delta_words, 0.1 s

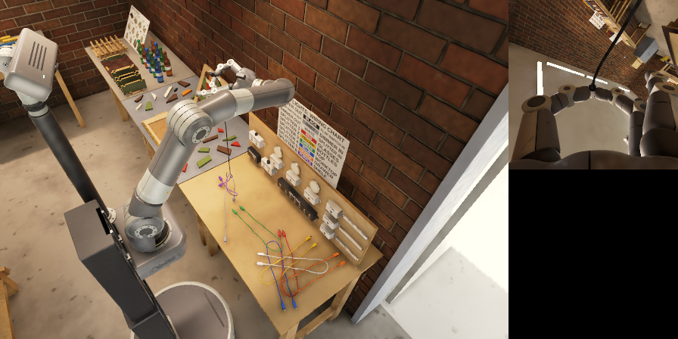R -153 681 1096, -89 4 45, -38 49 -79, 6, tips 0 -17 158, 30 98 176, 0 12 160, -30 95 177. Base. Camera 2280, 0 74 67, 100 0 0

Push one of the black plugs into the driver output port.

R right 3 up 15 tipaway 2 ccw 1 tipleft 1 close 6t500517490i500500500m500475483r500500500 B500500500
